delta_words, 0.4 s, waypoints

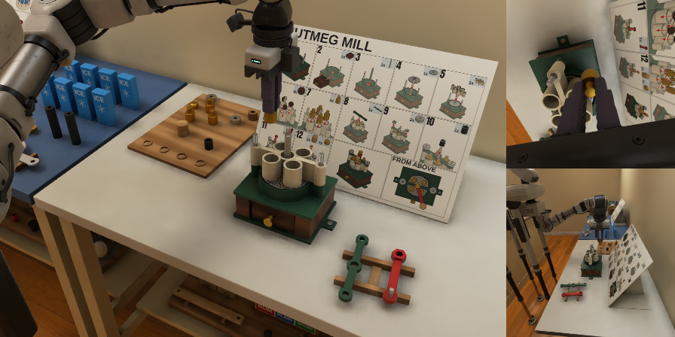R 27 453 802, 0 100 0, 48 0 88, 12. Base. Camera 645, -1 60 80, 100 1 0

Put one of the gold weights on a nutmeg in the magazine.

R right 51 up 1 near 63 tipaway 0 close 12 B500500500
